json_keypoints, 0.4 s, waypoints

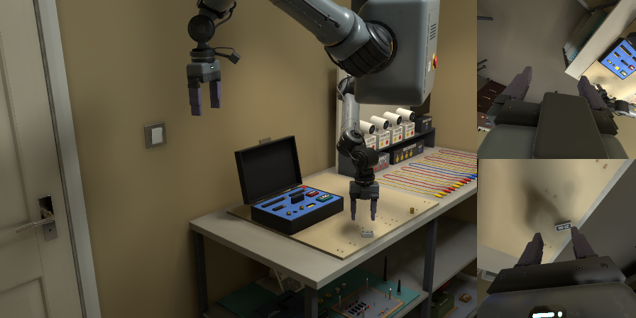R 113 -164 88, 0 0 -100, -95 -32 0, 56. L 448 291 545, 0 0 -100, 0 -100 0, 94. Base. Camera -228 1445 803, 43 -85 -29, -90 -44 -4
{"right": {"points": [112.5, -163.9, 208.2, 148.8, -151.9, 88.3, 77.2, -176.1, 88.1]}, "left": {"points": [448.2, 290.7, 664.9, 448.0, 233.7, 545.0, 448.1, 347.7, 544.9]}, "base": [0.0, 0.0, 0.000]}

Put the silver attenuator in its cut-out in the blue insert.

{"right": {"points": [96.5, -162.5, 190.3, 131.4, -148.2, 70.3, 61.4, -176.7, 70.3]}, "left": {"points": [448.4, 290.7, 665.0, 448.3, 233.7, 545.1, 448.4, 347.7, 545.0]}, "base": [-0.1, -0.2, 0.000]}
